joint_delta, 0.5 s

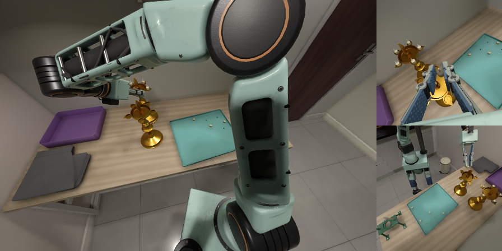R joints -28 31 62 96 -77 83 -70, 379 451 1173, 74 -3 -67, -4 -100 0, 17. Torso joints 374. Base. Camera -6 151 1504, 61 13 -78, 21 -98 0

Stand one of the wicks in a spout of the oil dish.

R397638437362397484466497
